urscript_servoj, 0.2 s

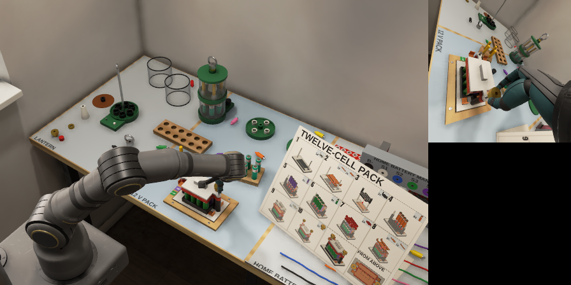R joints 66 39 37 93 19 50 -93, 476 -186 943, 0 0 -100, 71 70 0, 12, tips 13 21 104, 13 54 105, 5 38 53. Torso joints 566. Base. Camera -319 -709 2029, 60 40 -69, 56 -83 0
servoj([1.1470, 0.6770, 0.6456, 1.6253, 0.3318, 0.8665, -1.6223])
rq_move(217)
set_thumb([0.013, 0.021, 0.104])
set_index([0.013, 0.054, 0.105])
set_middle([0.005, 0.038, 0.053])
set_torso([0.566])
set_base([0.000, 0.000, 0.0000])

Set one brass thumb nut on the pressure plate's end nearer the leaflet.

servoj([1.1698, 0.6695, 0.6644, 1.6599, 0.3486, 0.8249, -1.6591])
rq_move(255)
set_thumb([0.014, 0.031, 0.102])
set_index([0.015, 0.043, 0.102])
